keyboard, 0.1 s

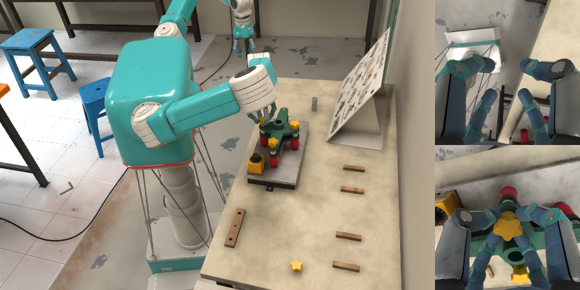R 53 822 1051, 0 100 -1, 96 0 28, 25, tips 0 -19 124, 21 0 123, 0 20 124, -18 0 123. L 17 771 1443, -1 100 0, 76 1 65, 41, tips 0 27 123, 27 0 123, 0 -27 123, -27 0 124. Base. Camera 983, -8 66 75, 99 13 0

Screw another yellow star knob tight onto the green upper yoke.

R> e6 x15
